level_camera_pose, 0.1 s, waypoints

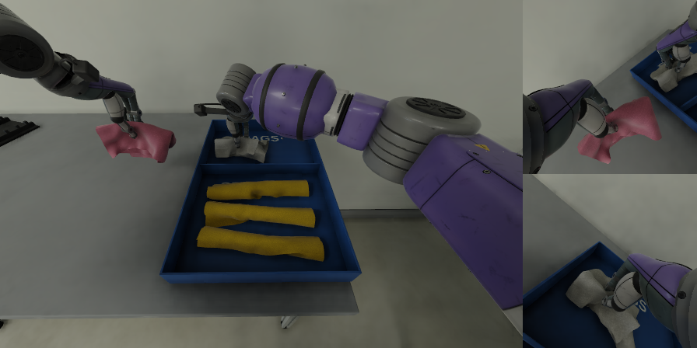R -73 337 469, -1 100 2, -14 -2 99, 3, tips 15 32 125, 20 50 125, 4 50 126, -13 47 122. L -295 242 383, 0 100 1, -6 1 -100, 2, tips 14 -32 125, 21 -50 125, 4 -49 126, -13 -48 122. Base. Head 0 46. Camera 1240, 0 72 70, 100 0 0
R482584367499600502486498599003t500500500i500500500m500500500r500500500 L426561346500600501494501400002t500500500i500500500m500500500r500500500 B500500500 E500500

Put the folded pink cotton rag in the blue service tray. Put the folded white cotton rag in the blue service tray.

R482589369500600502486498599000t502517495i500490496m500495497r500501500 L426561346500600501494501400000t502483495i499510496m501505497r500500499 B500499500 E500499
